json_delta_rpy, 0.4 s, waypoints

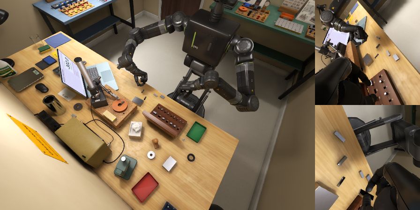R 437 -219 881, 35 60 -72, -92 6 -40, 0, tips 17 35 107, 19 55 108, 6 45 63, -10 43 56, -22 42 51. L 394 76 979, 20 -1 -98, -6 100 -3, 9, tips 15 -30 125, 15 -64 125, 6 -44 74, -9 -40 66, -21 -39 60. Base. Camera 943 254 1712, -45 -30 -84, -60 80 4

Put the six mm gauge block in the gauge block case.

{"right": {"position": {"x": -23.2, "y": 34.0, "z": 18.4}, "rotation": {"roll": -4.9, "pitch": -19.7, "yaw": 11.8}, "thumb": {"thumb_x": 1.0, "thumb_y": 7.1, "thumb_z": -3.6}, "index": {"index_x": 1.2, "index_y": -5.7, "index_z": -2.6}, "middle": {"middle_x": 0.0, "middle_y": 0.0, "middle_z": -0.1}, "ring": {"ring_x": -0.1, "ring_y": 0.2, "ring_z": -0.3}, "little": {"little_x": 0.4, "little_y": 0.0, "little_z": 0.0}}, "left": {"position": {"x": 0.7, "y": -24.2, "z": 18.8}, "rotation": {"roll": 1.5, "pitch": -2.4, "yaw": -13.4}, "thumb": {"thumb_x": 0.1, "thumb_y": 0.2, "thumb_z": 0.0}, "index": {"index_x": -0.2, "index_y": -0.1, "index_z": 0.0}, "middle": {"middle_x": -0.1, "middle_y": 0.0, "middle_z": 0.4}, "ring": {"ring_x": 0.0, "ring_y": 0.0, "ring_z": -0.1}, "little": {"little_x": 0.3, "little_y": 0.1, "little_z": 0.3}}, "base": {"forward": 0.2, "left": 0.1, "turn_left": 0.0}}
